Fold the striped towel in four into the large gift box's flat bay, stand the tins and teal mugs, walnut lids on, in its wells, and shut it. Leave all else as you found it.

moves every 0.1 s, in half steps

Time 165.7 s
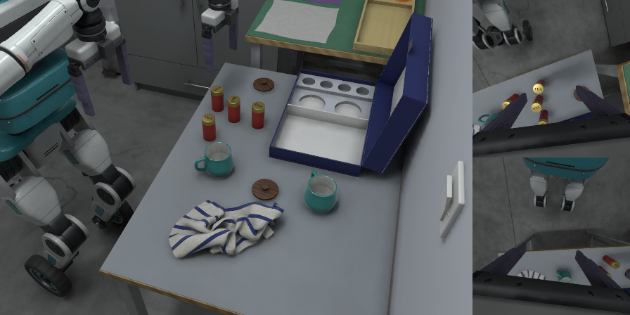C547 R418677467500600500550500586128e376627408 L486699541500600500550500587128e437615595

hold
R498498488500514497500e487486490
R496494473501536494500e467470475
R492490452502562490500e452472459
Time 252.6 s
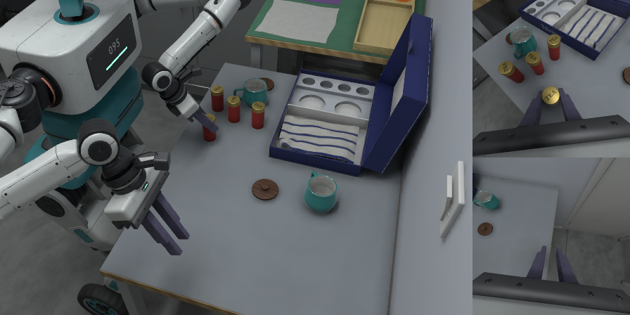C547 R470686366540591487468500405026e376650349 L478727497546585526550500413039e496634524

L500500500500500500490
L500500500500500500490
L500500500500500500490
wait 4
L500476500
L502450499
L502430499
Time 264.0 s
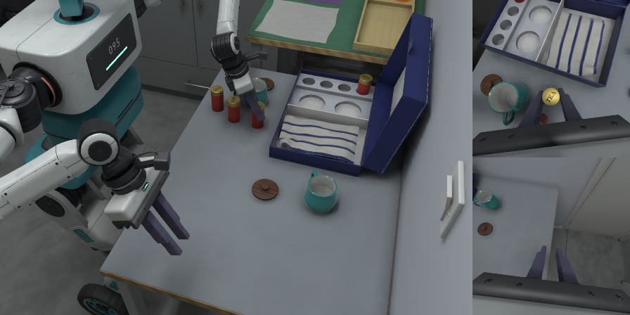C547 R470686366540591487468500405026e376650349 L515725509537593506517500401039e490637575

L509438505
L523430512
L555448527e478480530
L588474545e480494532
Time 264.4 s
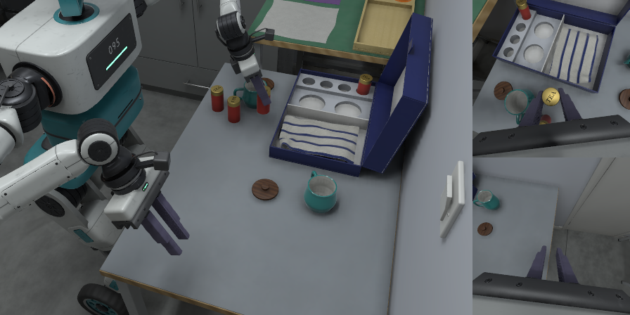C547 R470686366540591487468501405026e376650349 L521712512536593506517500401039e487632580

L604492555e484508528
L608500557e491512518
L609502555e496510508
L611500557
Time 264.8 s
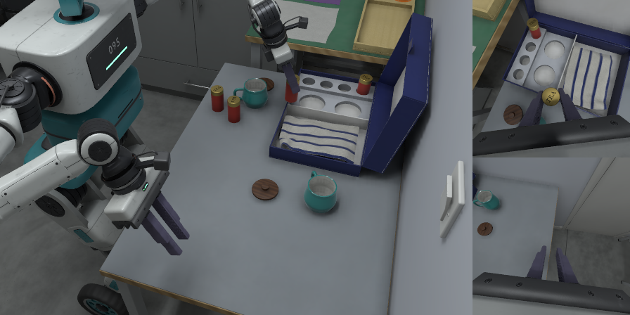C547 R470686366540591487468500405026e376650349 L544712524536593506517500401039e484634584

L611500557
L609500555
L611500554
L608502554500500497500
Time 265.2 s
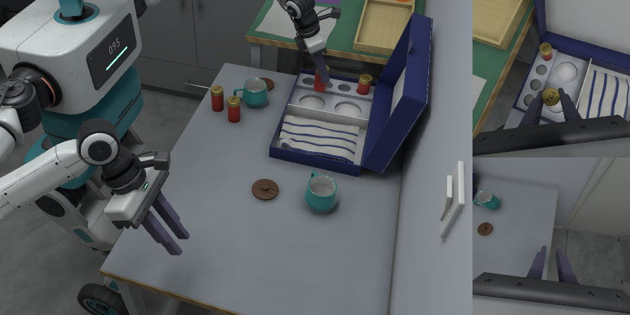C547 R470686366540591487468500405026e376650349 L568711536536593506517500401039e487637580

L600508550
L588512542
L561522528
L535526515
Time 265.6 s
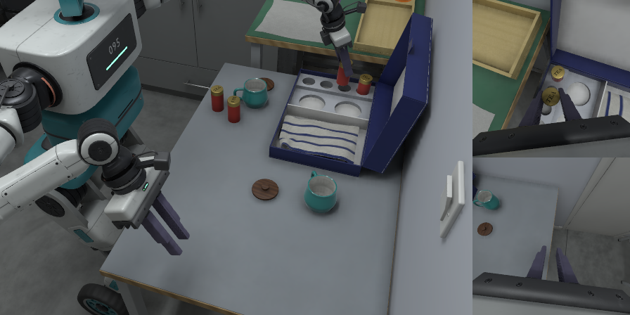C547 R470686366540591487468500405026e376650349 L586714546536593506517500401039e493641571

L515518506
hold
hold
L499502498
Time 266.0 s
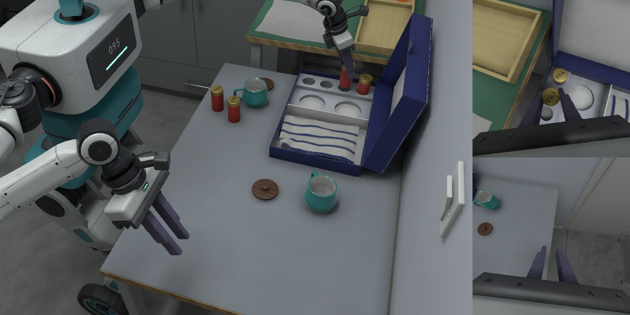C547 R470686366540591487468500405026e376650349 L588716547537593506517500401039e494643569

hold
hold
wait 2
L500504500
L499508498
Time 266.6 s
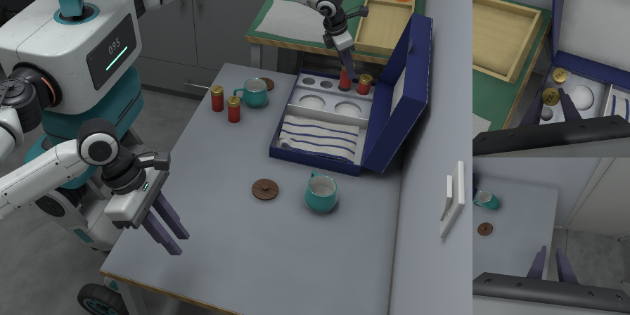C547 R470686366540591487468500405026e376650349 L588717547537593506517500401039e494643569

L500510497
L502508499
L500508500
L499506498
